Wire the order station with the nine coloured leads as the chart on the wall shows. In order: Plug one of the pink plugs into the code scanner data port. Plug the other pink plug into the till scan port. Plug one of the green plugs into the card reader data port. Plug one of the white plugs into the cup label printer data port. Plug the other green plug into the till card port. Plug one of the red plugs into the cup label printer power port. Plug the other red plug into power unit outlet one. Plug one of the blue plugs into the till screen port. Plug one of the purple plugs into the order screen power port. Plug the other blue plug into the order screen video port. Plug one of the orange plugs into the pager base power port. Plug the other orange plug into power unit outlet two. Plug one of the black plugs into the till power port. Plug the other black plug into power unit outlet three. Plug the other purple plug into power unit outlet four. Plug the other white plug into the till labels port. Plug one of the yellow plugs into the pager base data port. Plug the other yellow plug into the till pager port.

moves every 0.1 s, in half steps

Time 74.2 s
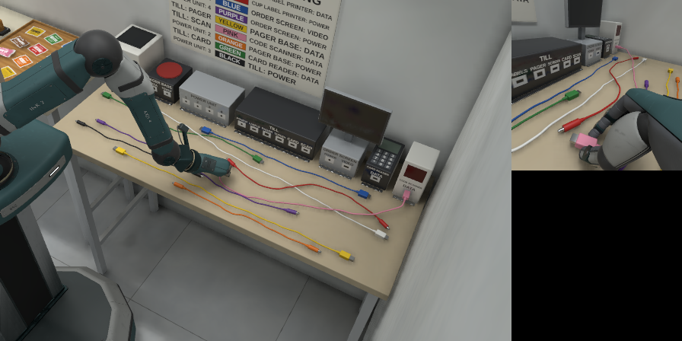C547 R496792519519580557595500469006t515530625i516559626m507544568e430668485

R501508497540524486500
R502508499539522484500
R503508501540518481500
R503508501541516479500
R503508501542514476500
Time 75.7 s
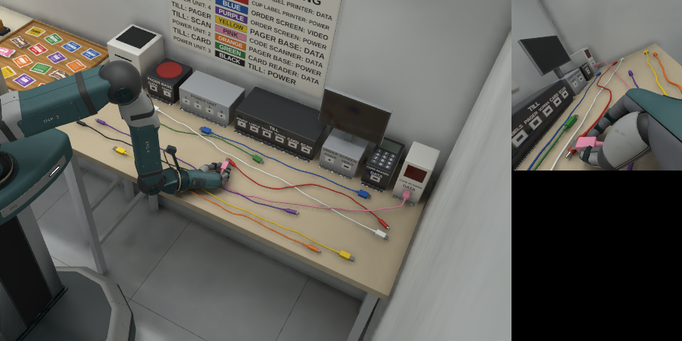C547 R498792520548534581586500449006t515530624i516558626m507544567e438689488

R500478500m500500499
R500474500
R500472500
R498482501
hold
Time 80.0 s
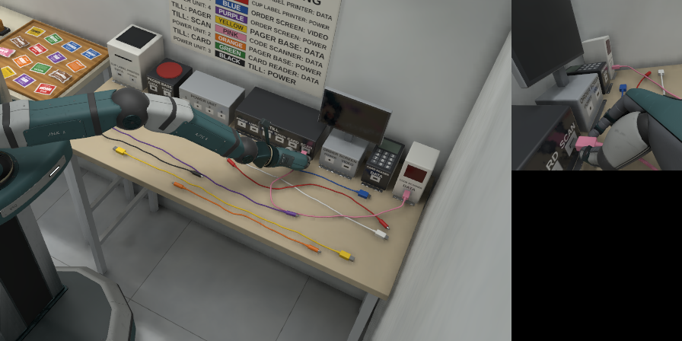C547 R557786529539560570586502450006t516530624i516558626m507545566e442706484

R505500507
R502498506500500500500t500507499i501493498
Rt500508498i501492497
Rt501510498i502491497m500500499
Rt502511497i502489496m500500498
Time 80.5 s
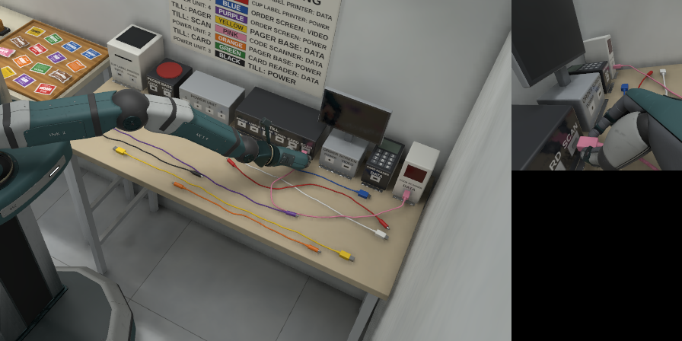C547 R558786530539560570587502450006t514531624i516558626m507545566e442706485

Rt503512497
R501500502501500502500t503520494i503481492m500500499
R499500503501502504500t505531487i506470485
R499498504503502503500t506536483i507465480
R501498508t506536483
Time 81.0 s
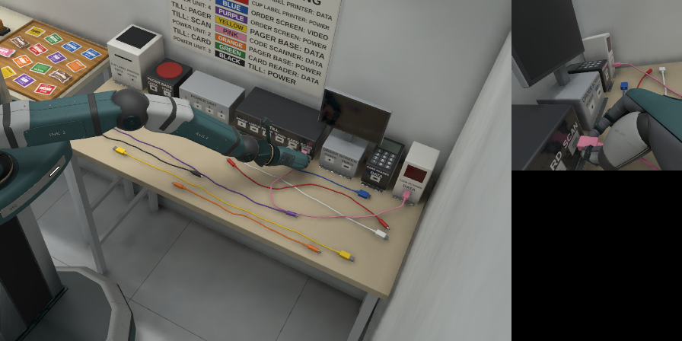C547 R558786530538560570586504449004t514532624i516557625m507545564e442706485

R502498512500498500500m500500499
R503498514i507465480
R501500515
R502500516
R503500520500498500500
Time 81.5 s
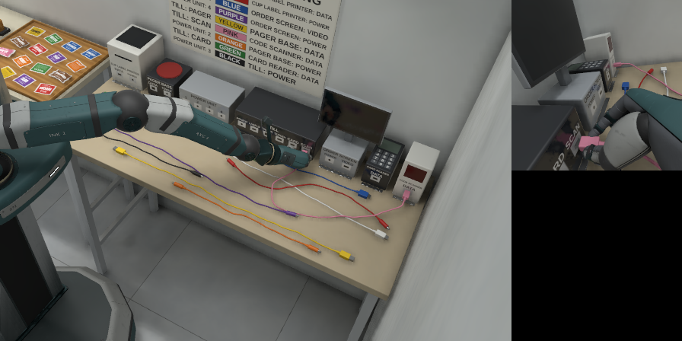C547 R558786531538560570586504450003t511534623i516558626m507545563e442707485

R503500525t509533484
R501502525t508534484
hold
hold
hold
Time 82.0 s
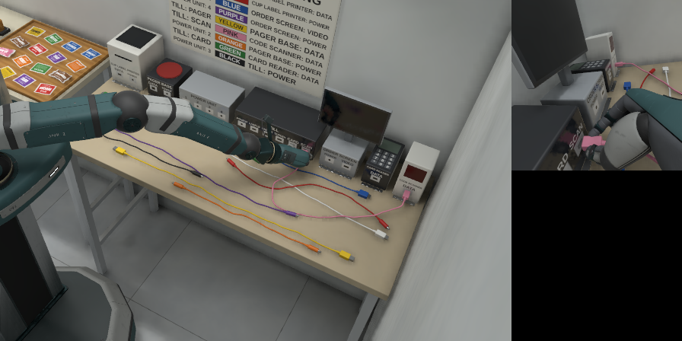C547 R558785532538560571586505450002t509536622i516560626m507545563e442708485

R494504513506502498500
R488504509510504498500
R488506509508502499500
R493504509t509530486
R497500514
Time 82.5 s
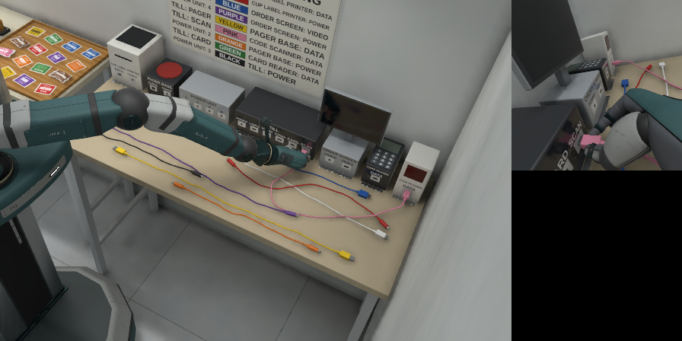C547 R557786532540556573585507448002t511536623i516561626m507545563e442706485

R498500518
R497500522
R499500526
R502502529
R500502530500496500500
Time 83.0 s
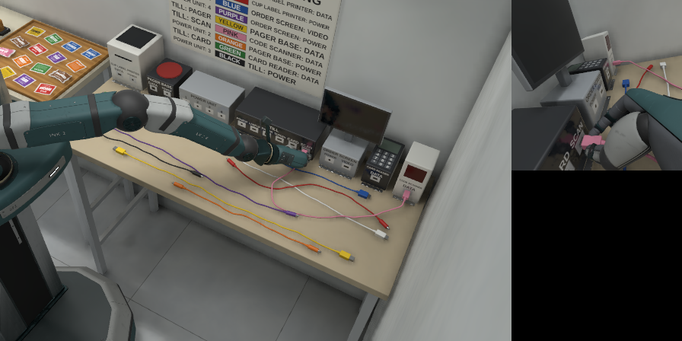C547 R558785533540556573585507448002t510536623i515561626m507545563e442708486

R498504524
hold
hold
R501502502500500500500
hold
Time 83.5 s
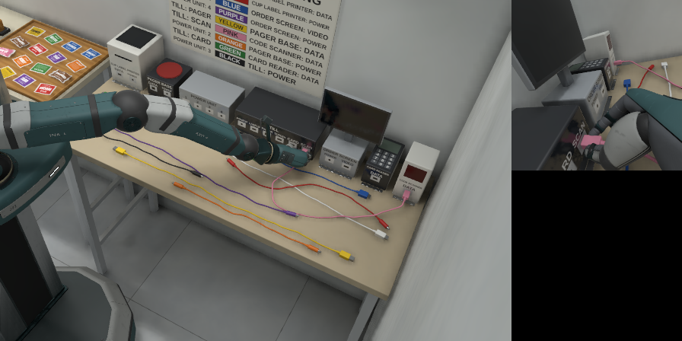C547 R558785533540556573585507448002t511535623i516560626m507545563e442708486

Rt508532484
hold
R498502507
R500500500500500500500 B500500500
hold
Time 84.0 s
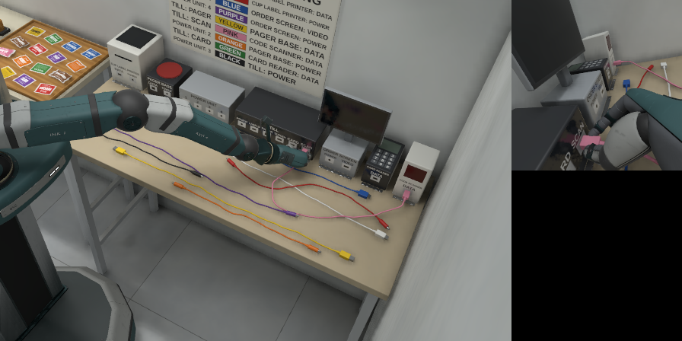C547 R558785533540556573585507448003t512535623i516559626m507545563e442707486

hold
R499500504
Rt505526489i505471486
Rt502509497i502490497
Rt500499500i500501500
Rt500497500i499503500
Rt500496500i499505500
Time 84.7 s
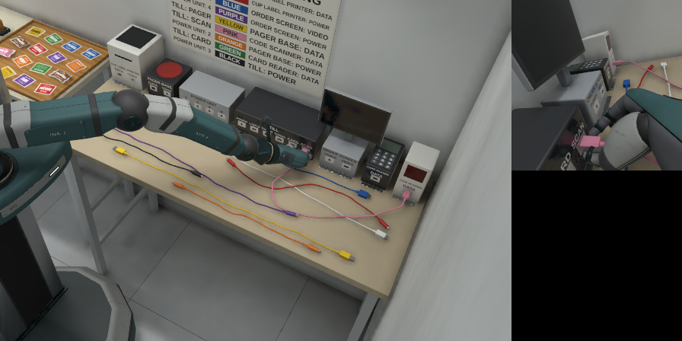C547 R558785533540556573585507448006t511532623i516561626m507545563e442707486

Rt502492500i499508499m500501503
Rt503493501m500499504
Rt503497501i500503499m499499508
Rm499500506
Ri500499500m499500506
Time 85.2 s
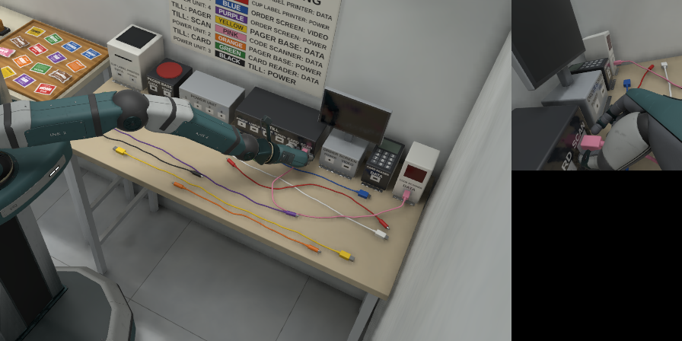C547 R558785533540556573585507448015t514526624i516568625m506544570e442708486

Rm500499503
Rm500499503
Rm500500502
R497498499
R492488496
R485476488499500503500
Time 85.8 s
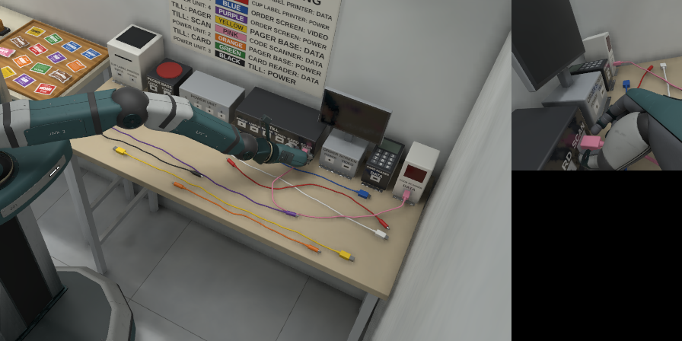C547 R557784532540556573585507448015t514526624i515568625m506543574e442706486

R471470468498504507500
R458474447498506511500
R444482429495508515500
R433488416494508519500
R428490411495510521500
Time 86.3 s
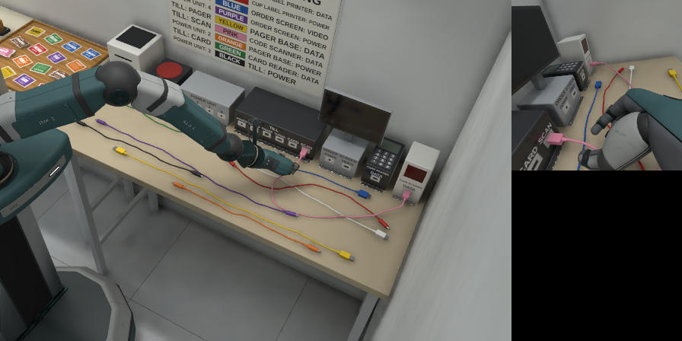C547 R545779517537562569581514443015t515526624i515568625m506543574e439684480

R424490408495510521500
R424492406495512521500
R424492408496512523500
R426492406496512523500
R426492406496514523500
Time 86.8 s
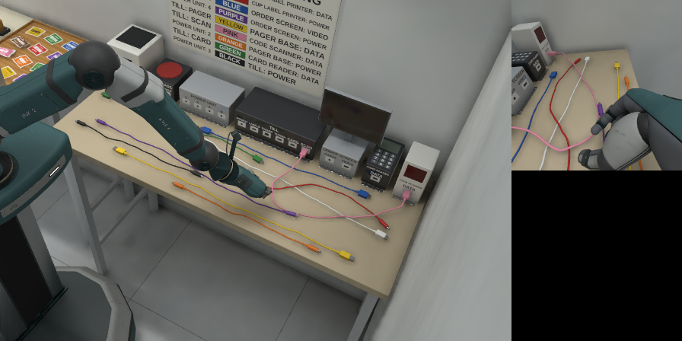C547 R522777490532572562569527433015t515526624i515568625m506543574e432664470

R426492406497514522500
R429494409497516522500
R433494416499514520500
R441494426498514518500
R452496437499512515500
